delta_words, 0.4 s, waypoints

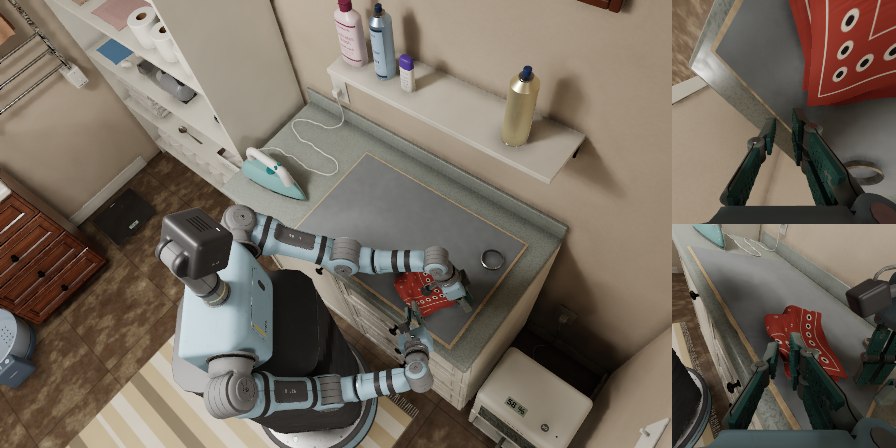R -31 1386 493, -3 44 90, 93 -31 18, 14. L 123 1401 514, 34 92 -18, -13 23 96, 20. Camera 2319, -16 85 50, 98 18 0

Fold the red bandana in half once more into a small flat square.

L left 16 down 5 away 16 tipaway 9 cw 16 tipleft 2 open 14
